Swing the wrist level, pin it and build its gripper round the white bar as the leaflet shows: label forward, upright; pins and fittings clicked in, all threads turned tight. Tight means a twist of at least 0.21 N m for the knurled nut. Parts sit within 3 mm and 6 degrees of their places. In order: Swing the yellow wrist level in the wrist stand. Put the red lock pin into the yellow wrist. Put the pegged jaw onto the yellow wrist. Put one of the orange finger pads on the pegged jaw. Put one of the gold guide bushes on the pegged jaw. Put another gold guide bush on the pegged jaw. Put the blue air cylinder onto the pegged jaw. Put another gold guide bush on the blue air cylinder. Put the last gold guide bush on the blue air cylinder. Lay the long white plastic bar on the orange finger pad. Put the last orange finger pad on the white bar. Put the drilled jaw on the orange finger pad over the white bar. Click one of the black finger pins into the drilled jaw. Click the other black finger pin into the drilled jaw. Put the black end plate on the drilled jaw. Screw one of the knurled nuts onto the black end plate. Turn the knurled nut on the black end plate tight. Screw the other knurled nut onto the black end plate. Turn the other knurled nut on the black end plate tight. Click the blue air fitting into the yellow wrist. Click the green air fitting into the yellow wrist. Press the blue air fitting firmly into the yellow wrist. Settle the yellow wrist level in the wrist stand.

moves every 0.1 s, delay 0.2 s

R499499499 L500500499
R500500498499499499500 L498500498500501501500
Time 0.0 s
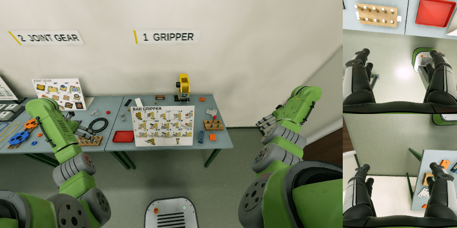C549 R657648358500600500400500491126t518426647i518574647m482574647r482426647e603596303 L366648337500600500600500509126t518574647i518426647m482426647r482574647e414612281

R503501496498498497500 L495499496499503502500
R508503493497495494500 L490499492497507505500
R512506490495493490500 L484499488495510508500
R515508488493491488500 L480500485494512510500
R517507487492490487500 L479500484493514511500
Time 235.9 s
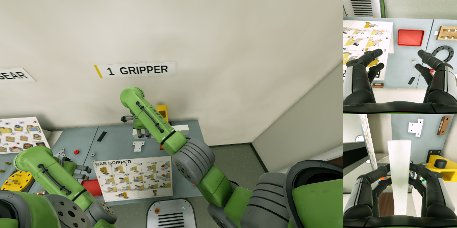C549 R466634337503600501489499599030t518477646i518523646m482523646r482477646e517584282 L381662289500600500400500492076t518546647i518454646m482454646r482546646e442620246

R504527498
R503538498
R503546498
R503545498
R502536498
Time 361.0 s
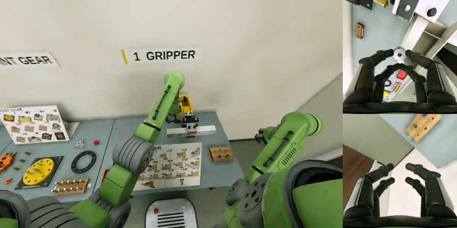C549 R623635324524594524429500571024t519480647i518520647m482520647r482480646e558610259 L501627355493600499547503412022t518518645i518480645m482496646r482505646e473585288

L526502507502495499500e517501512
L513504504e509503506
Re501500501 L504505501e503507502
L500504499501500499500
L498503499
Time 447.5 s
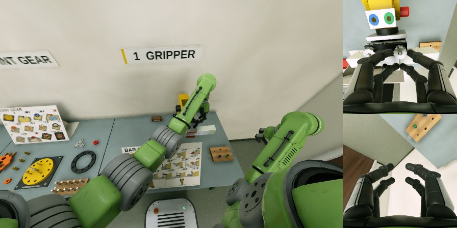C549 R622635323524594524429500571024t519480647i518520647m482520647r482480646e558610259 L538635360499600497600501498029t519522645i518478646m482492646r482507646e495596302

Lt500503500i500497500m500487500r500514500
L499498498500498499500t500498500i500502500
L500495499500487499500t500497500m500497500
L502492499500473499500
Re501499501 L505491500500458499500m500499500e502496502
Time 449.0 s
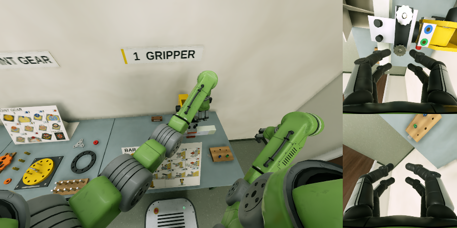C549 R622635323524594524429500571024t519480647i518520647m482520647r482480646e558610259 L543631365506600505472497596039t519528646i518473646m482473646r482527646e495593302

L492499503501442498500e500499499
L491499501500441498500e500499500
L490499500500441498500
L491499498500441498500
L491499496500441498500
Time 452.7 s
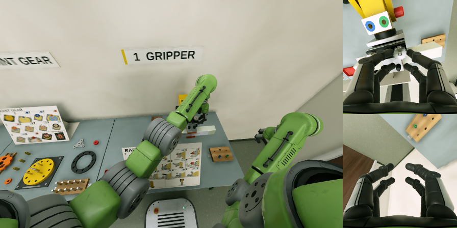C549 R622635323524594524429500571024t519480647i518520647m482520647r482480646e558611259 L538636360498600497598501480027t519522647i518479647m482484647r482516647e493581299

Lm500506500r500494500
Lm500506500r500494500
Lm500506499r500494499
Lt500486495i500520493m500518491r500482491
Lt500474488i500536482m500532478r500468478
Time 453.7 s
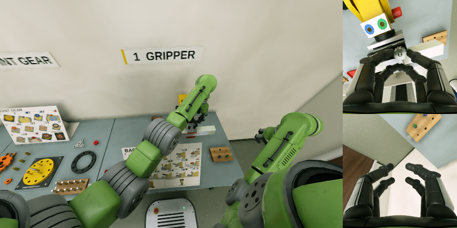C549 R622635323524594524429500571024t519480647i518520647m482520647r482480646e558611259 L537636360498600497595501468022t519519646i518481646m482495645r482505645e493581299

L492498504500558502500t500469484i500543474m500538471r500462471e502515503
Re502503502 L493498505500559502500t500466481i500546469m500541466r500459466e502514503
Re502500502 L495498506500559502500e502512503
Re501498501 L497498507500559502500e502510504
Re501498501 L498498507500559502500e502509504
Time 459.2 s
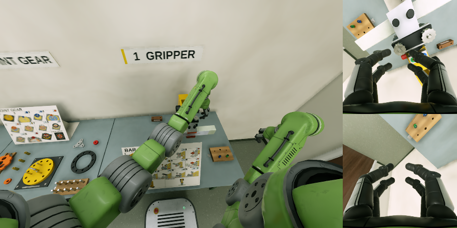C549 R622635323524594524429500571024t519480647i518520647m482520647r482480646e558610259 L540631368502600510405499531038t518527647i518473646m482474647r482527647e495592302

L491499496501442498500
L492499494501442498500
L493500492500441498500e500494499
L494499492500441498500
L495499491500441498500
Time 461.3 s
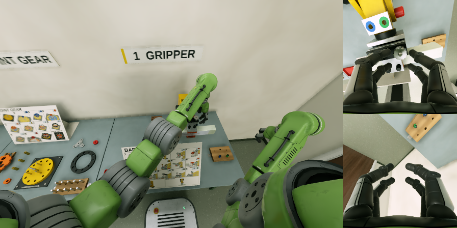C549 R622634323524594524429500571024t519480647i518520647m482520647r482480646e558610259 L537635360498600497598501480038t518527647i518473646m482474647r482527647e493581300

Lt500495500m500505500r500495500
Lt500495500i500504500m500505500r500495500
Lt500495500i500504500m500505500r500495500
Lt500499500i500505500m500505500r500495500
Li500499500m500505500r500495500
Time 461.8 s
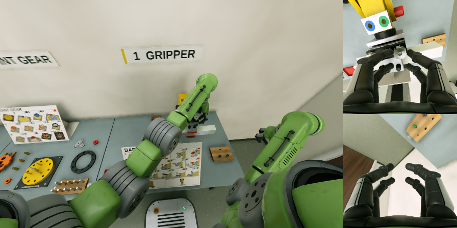C549 R622634323524594524429500571024t519480647i518520647m482520647r482480646e558610259 L538635360498600497598502480028t518521647i518478646m482479647r482522647e493581300

Li500499500m500505500r500495500
Lm500506500r500495500
Lm500506500r500495500
Lm500506500r500495500
Lm500506500r500495500
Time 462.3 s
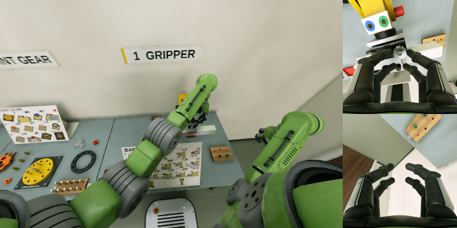C549 R622634323524594524429500571024t519480647i518520647m482520647r482480646e558610259 L538635360498600497598501480028t518521647i518477647m482486647r482514647e493581300

Lm500506500r500495500
Lr500495500
Lt500492497i500511497m500510495r500491496
Lt500478491i500529487m500527483r500473484
Lt500467482i500543474m500540467r500460468
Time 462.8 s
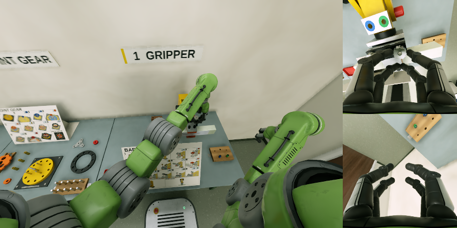C549 R622634323524594524429500571024t519480647i518520647m482520647r482480646e558610259 L538635360498600497598502480028t518521647i518477647m482494647r482508647e493581300

Lt500465480i500546470m500542463r500458464
L498499499500502499500m500542464r500458465
L497499499500513500500
L495498500500526501500m500541465r500459466
L493498502500542501500
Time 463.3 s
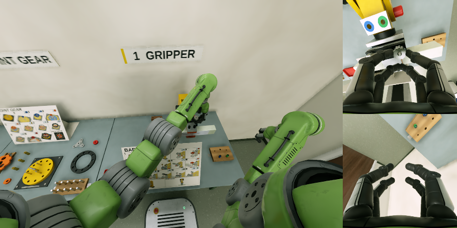C549 R622634323524594524429500571024t519480647i518520647m482520647r482480646e558610259 L537635360498600497597501477022t518518646i518480646m482496645r482505645e493581300

Re501499501 L492498503500553501500e501513502
L493498505501558502500
L495498506501559502500
L496498507500559502500
L498498508500559502500
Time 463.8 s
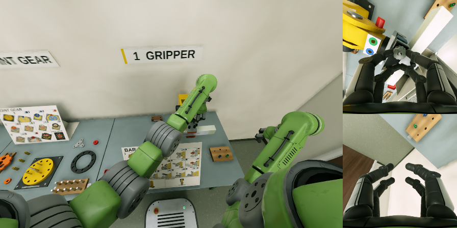C549 R622634323524594524429500571024t519480647i518520647m482520647r482480646e558610259 L535635362493600501545504411022t518518646i518480646m482496645r482505645e493586300

L500498508500558502500
Re501499501 L502498507500558501500e502511504
L504498506500559501500
L505498505500559502500
L507498504500559502500
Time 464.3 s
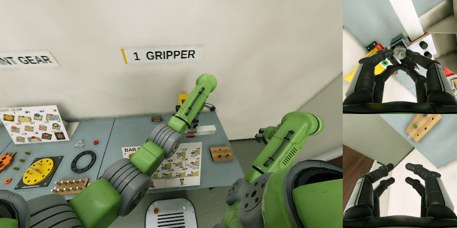C549 R622635324524594524429500571024t519480647i518520647m482520647r482480646e558610259 L535635367494600507443503418022t519518646i518480646m482496645r482505645e494592301

L508498502500559502500
L508498500500559501500
L508499498500559501500
L508499496500559502500
L507498494500559502500
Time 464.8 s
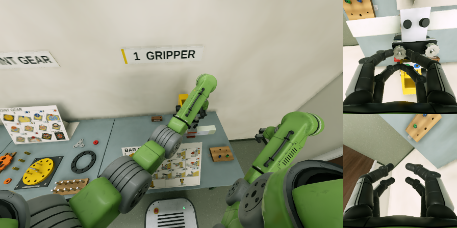C549 R622635323524594524429500571024t519480647i518520647m482520647r482480646e558610259 L539635369501599510401499513022t519518646i518480646m482496645r482505645e495595302

L506499493500558502500
L505499492500558502500
L503499490499559502500
L501499490499559502500
L499499490500559502500
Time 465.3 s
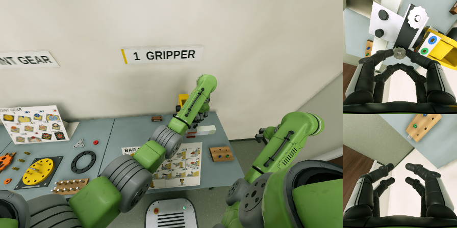C549 R622635323524594524429500571024t519480647i518520647m482520647r482480646e558610259 L543635366506600506464496593022t519518646i518480646m482496645r482505645e495595302

L497499489500559502500
L495499490500559502500
L494499491500559502500
L492498493500559502500
L491498494499557502500
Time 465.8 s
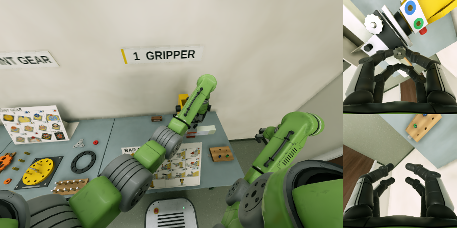C549 R622635323524594524429500571024t519480647i518520647m482520647r482480646e558610259 L542636361505600499566497575022t519518646i518480646m482496645r482505645e495596302

L492498496499548502500
L493498498500536501500
L495498498500520500500
Lt500474487i500537480m500534476r500466477
Lt500491497i500514496m500513494r500487494
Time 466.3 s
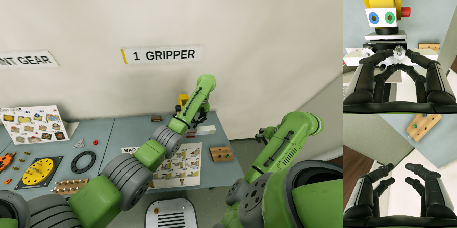C549 R622635323524594524429500571024t519480647i518520647m482520647r482480646e558610259 L538636360500600496600500500022t519518646i518480646m482496645r482505645e495596302

Lt500501500i500500501m500499500r500500501
Lt500501500i500499500r500501500
L499499498501500500500t500501499i500499499m500499499r500501499
Lt500501499i500498499m500499499r500502499
Lt500505500i500495500m500494500r500507500
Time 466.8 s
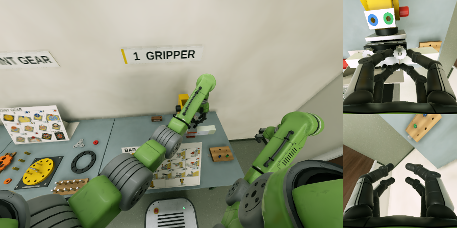C549 R622635323524594524429500571024t519480647i518520647m482520647r482480646e558610259 L538635360500600496600500498027t519521646i518478647m482494646r482508646e495596302

Lt500510500i500490500m500484500r500517500
Lt500507501i500493501m500482501r500516501
Lt500502501i500497501m500486501r500512501
L499499498500498500500t500498500i500501500
L500496498500487500500i500503500
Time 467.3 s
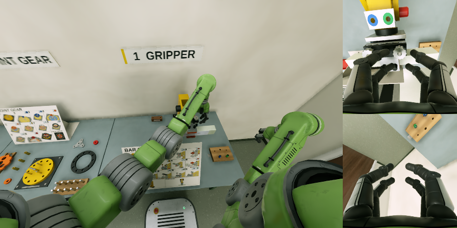C549 R622635323524594524429500571024t519480647i518520647m482520647r482480646e558610259 L538636360500600497600500498044t519530646i518470647m482478646r482523646e495596302

L502492499500473499500i500503500r500501500
L505490500500458498500t500499500m500499500e501495502
Re502501502 L506490501500447498500e502497502
L505493503500442498500
L504496504500441498500
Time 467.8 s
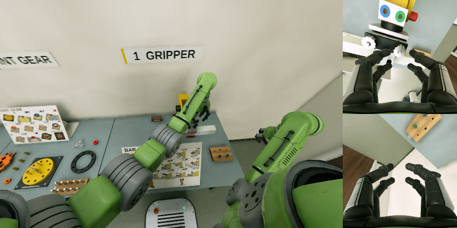C549 R622634323524594524429500571024t519480647i518520647m482520647r482480646e558610259 L540632360503600497590499543039t519527646i518473647m482474647r482527647e495594303

L503499505500441498500
L502499506501441498500
L499499506501441498500
L498499506500442498500
L496498506500442498500
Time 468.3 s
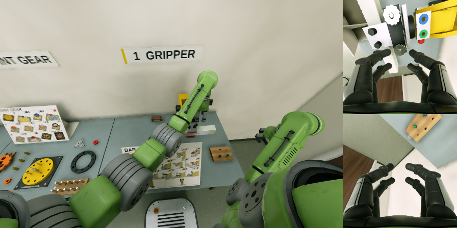C549 R622634323524594524429500571024t519480647i518520647m482520647r482480646e558610259 L543631364506600503504497600038t519527646i518473647m482473647r482527647e495593303

Re501499501 L494499506501441498500e500499501
L493499505501441498500e500500500
L492498503500442498500e500498500
L491499501500442498500
L490499500501441498500
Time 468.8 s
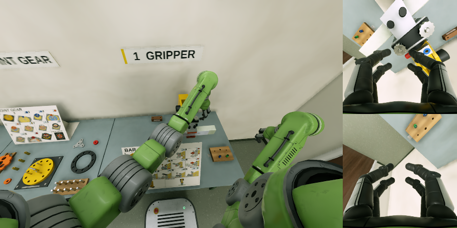C549 R622635323524594524429500571024t519480647i518520647m482520647r482480646e558610259 L541632368503600509414498550038t519527646i518473647m482473647r482527647e495593302

L491499498501441498500
L491499496500441498500
L492499494500441498500
L492499493500441498500
L494499492500441498500e499493499
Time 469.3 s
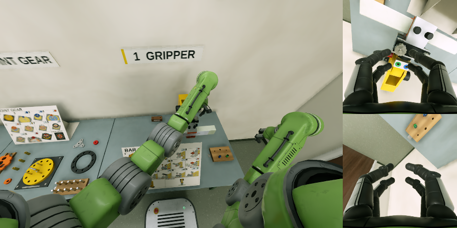C549 R622635323524594524429500571024t519480647i518520647m482520647r482480646e558610259 L536632368496600509415502447038t519527646i518473647m482473647r482527647e495591302

L495499491500441498500
L497500490500442498500
L499500490501441498500
L501499490501441498500
L502499491500441498500e499487500
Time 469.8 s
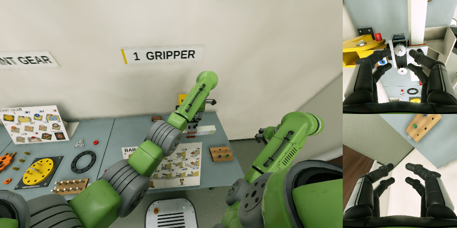C549 R622635323524594524429500571024t519480647i518520647m482520647r482480646e558610259 L534632364493600503506503400038t519527646i518473647m482473647r482527647e494586301

L503502492500441498500
L505506494500443498500e500497500
L505509495500452498500e500502500
L503508497500464499500e500503501
L501504498500480499500
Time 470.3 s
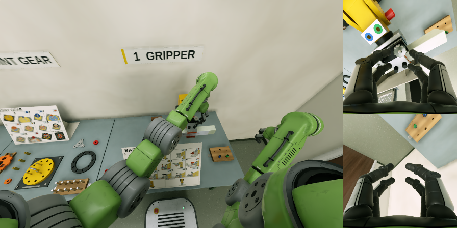C549 R622635323524594524429500571024t519480647i518520647m482520647r482480646e558610259 L537634360496600497590502457038t519527646i518473647m482473647r482527647e493580300

hold
hold
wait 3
L499500498t500498500i500503500m500503500r500497500
Lt500496500i500505500m500505500r500495500
Lt500496500i500505500m500505500r500495500
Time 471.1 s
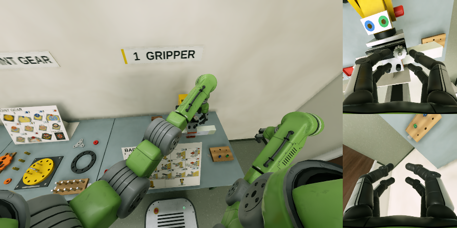C549 R622635323524594524429500571024t519480647i518520647m482520647r482480646e558610259 L538636360498600496598501480038t519527646i518473647m482473647r482527647e493582300

Lt500496500i500505500m500505500r500494500
Lt500496500i500506500m500505500r500495500
Lt500496501i500501500m500505500r500494500
Lt500501500m500505500r500494500
Lm500505500r500494500
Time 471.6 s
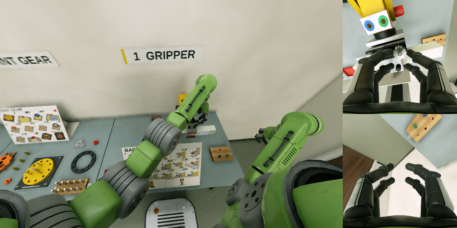C549 R622635323524594524429500571024t519480647i518520647m482520647r482480646e558610259 L538636360498600496598501480027t519521646i518478647m482480647r482520647e493582300

Lm500505500r500494500
Lm500505500r500494500
Lm500505500r500494500
Lm500505500r500494500
L499499498m500505499r500495499
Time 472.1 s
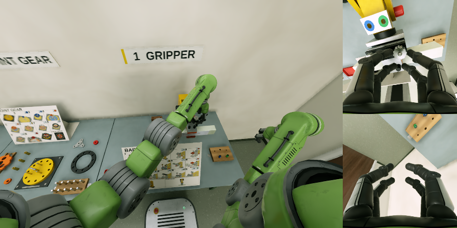C549 R622635323524594524429500571024t519480647i518520647m482520647r482480646e558610259 L538636360498600496598501480029t519522646i518478647m482487647r482511647e493582300

Lm500505499
Lt500493498i500512496m500510496r500490495
Lt500480492i500531486m500527484r500472483
Lt500469484i500545473m500540469r500459468
Lt500467482i500547469m500542465r500457463
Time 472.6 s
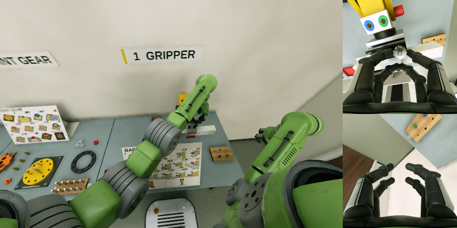C549 R622635323524594524429500571024t519480647i518520647m482520647r482480646e558610259 L538636360498600496598501480025t519521646i518479647m482493646r482505646e493582300

L499498498501502500500
L497498499501513500500r500458464
L495498500500527501500m500542466
L494498502500542501500
L493498503500553502500
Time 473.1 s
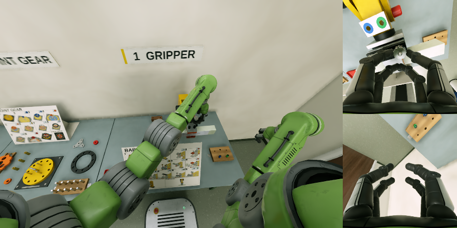C549 R622635323524594524429500571024t519480647i518520647m482520647r482480646e558610259 L537636360498600497595501468022t519519645i518481646m482494645r482503645e493583299

L493498504500557502500
Re501500500 L495498506500558502500e502514503
L497498506500559501500
L498498506500559501500
L500498506500559502500
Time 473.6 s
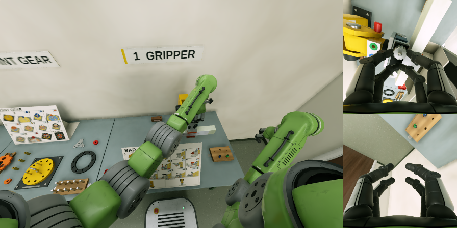C549 R622635323524594524429500571024t519480647i518520647m482520647r482480646e558610259 L534636363493600502526503404022t519519645i518481646m482494645r482503645e494587300

L502498506500559502500
L504498505500559502500
L505498504500559502500
L506498502500559501500
L507498501500558501500
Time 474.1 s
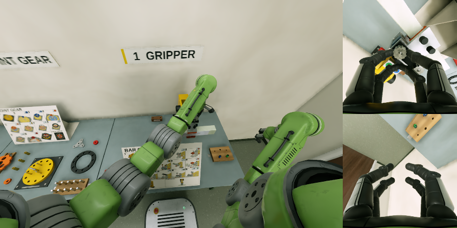C549 R622635323524594524429500571024t519480647i518520647m482520647r482480646e558610259 L535636367495599508427502432022t519519645i518481646m482494645r482503645e494592301

L507498499500558502500
L507498497500559502500
L507498495500559502500
L506498494499557502500
L504498493499548502500
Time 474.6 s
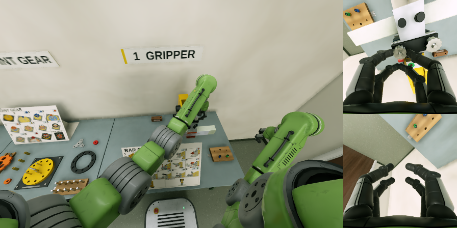C549 R622635323524594524429500571024t519480647i518520647m482520647r482480646e558610258 L540636368502599510405499532022t519519645i518481646m482494645r482503645e494595301

L502498494500537501500
L500498495500521500500
Lt499475488i500537479m500534476r500466475
L501498500500501500500t499491497i500513496m500513494r500487494
Lt500501500i500499500m500500501r500500501
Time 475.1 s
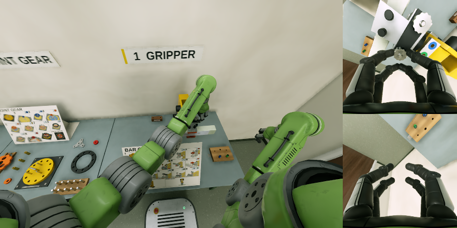C549 R622634323524594524429500571024t519480647i518520647m482520647r482480646e559610259 L542636366506600507444497583021t520519645i518482646m482494645r482503645e495596302

Lt500501500i500499500m500499500r500501500
Lt500501500i500499500m500499499r500501499
Lt500501500i500498500m500499499r500501499
Lt499505500i500495500m500494500r500506500
Lt499511500i500491499m500484500r500516500
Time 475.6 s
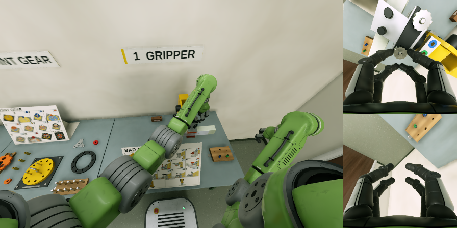C549 R622635323524594524429500571024t519480647i518520647m482520647r482480646e558610259 L542636367505600507444497583028t520522646i518478647m482491646r482506646e495595302

Lt499508501i500494500m500484501r500519501
Lt499503500i500499500r500515500
Lt499498500m500494500r500508500
Lt500496500m500497500
hold
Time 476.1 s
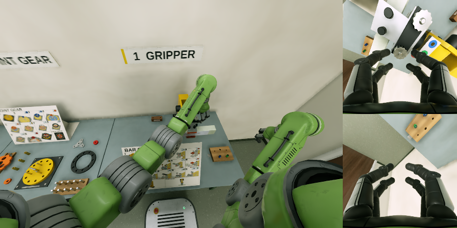C549 R622635323524594524429500571024t519480647i518520647m482520647r482480646e558610259 L542636367505600507444497583043t519531646i518472646m482475647r482525647e495595302

hold
Lt500499500
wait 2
L499500498500502500500
L499500498500504500500
hold
Lt500498500i500502500m500503500r500498500
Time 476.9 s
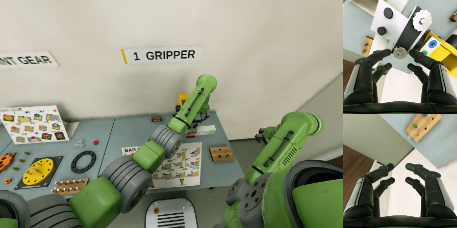C549 R622635323524594524429500571024t519480647i518520647m482520647r482480646e558610259 L542636366505600507445497583038t519527646i518473646m482473647r482527646e495595302

Lt500495500i500505500m500505500r500495500
hold
Lt500496500i500505500m500505500r500495500
Lt500496500i500505500m500505500r500495500
Lt500495500i500505500m500505500r500495500
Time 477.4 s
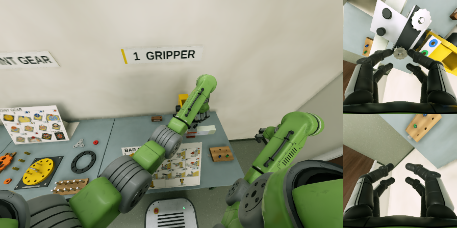C549 R622635323524594524429500571024t519480647i518520647m482520647r482480646e558610259 L542636366505600507447497585030t519523646i518477646m482477646r482523646e495595302

Lt500501500i500499500m500505500r500495500
Li500499500m500505500r500495500
Lm500505500r500495500
Lm500505500r500495500
Lm500505500r500495500
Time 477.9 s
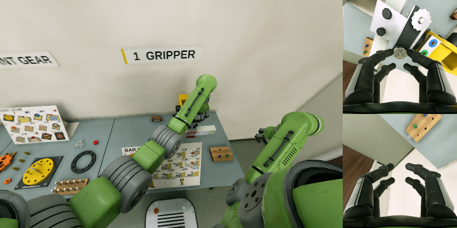C549 R622635323524594524429500571024t519480647i518520647m482520647r482480646e558610259 L542636366505600507447497585028t519522647i518478647m482484647r482516647e495595302

Lm500505500r500495500
Lm500505500r500495500
Lm500505500r500495500
Lt500499499i500502499m500501499r500499499
Lt500485495i500522492m500519490r500481490
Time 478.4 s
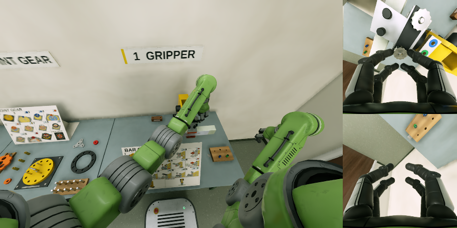C549 R622635323524594524429500571024t519480647i518520647m482520647r482480646e558610259 L542636366505600507447497585029t519523647i518478647m482492647r482509647e495595302

Lt500473488i500538480m500534476r500466476
Lt500466481i500547469m500542465r500458465
Li500546470r500459466
hold
L499498498500501500500
L499498498500505500500
L499498497500508500500
